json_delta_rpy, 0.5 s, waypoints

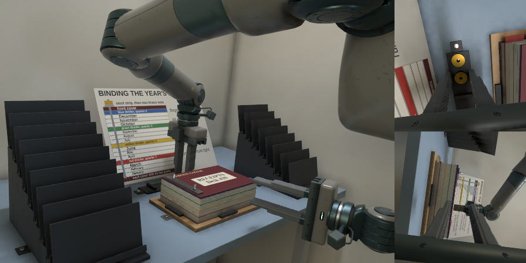R 335 25 94, 93 37 -1, 1 0 100, 40. L 650 28 19, 0 0 -100, -99 -15 0, 38. Base. Camera -177 580 383, 80 -57 -21, -56 -82 10

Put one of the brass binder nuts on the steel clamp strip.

{"right": {"position": {"x": 0.1, "y": 0.1, "z": -0.1}, "rotation": {"roll": 0.0, "pitch": -0.1, "yaw": 0.0}}, "left": {"position": {"x": 0.2, "y": 0.6, "z": 0.1}, "grip": 0.00}, "base": {"forward": -0.1, "left": 0.2, "turn_left": 0.0}}
